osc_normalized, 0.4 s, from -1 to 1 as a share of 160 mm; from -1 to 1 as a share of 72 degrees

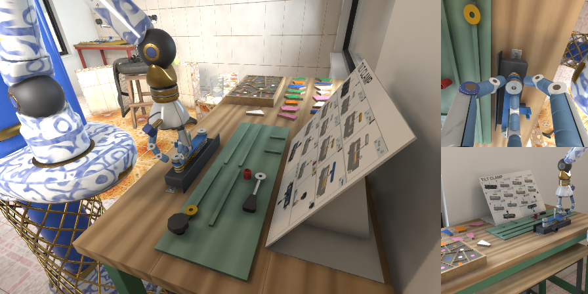R 404 55 930, 0 0 -100, -92 38 0, 37, tips 0 -26 147, 23 13 147, -23 13 147. Base. Camera 703 -356 1246, -34 79 -52, 93 36 -6

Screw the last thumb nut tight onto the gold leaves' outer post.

[0.002, 0.001, -0.007, -0.001, 0.001, 0.271, 0.84, 0.000, 0.035, 0.000, -0.039, -0.023, 0.001, 0.039, -0.023, 0.001, 0.000, 0.000, 0.000]
